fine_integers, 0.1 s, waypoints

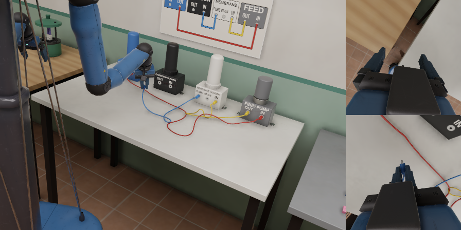R 513 -371 889, 35 1 -93, 31 -94 11, 14. L 489 180 969, 42 -4 -90, -2 -100 3, 94. Base. Camera -1056 -620 1593, 88 5 -48, 11 -99 10
51317,-37141,88949,29968,5088,5519,1362,48872,17952,96948,30325,-248,6759,9400,0,0,0

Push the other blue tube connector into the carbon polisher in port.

54981,-42375,87867,30160,-786,5740,0,48894,17939,96935,30363,-70,6616,9400,6,8,-1
